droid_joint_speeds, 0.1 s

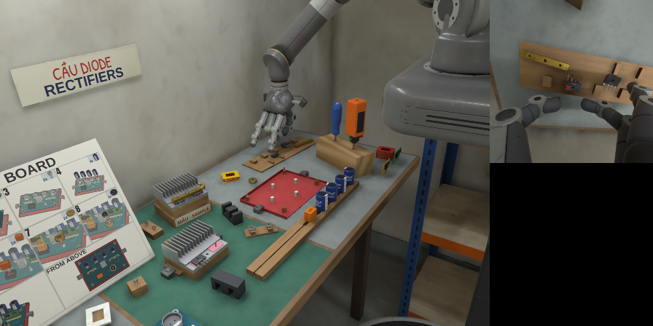R joints 45 73 32 76 -59 52 -100, 641 -268 42, 0 0 -100, 3 100 0, 31, tips 0 -29 157, 30 105 171, 0 26 160, -30 125 157. Torso joints 910. Base. Camera -41 796 570, 56 -70 -44, -80 -60 -7

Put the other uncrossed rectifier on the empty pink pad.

[0.02, -0.08, 0.01, 0.06, 0.02, 0.03, -0.01, 0.80, 0.000, 0.000, 0.000, 0.000, 0.000, 0.000, 0.000, 0.014, 0.005, 0.000, 0.009, -0.014, 0.000, 0.000, 0.000, 0.00]
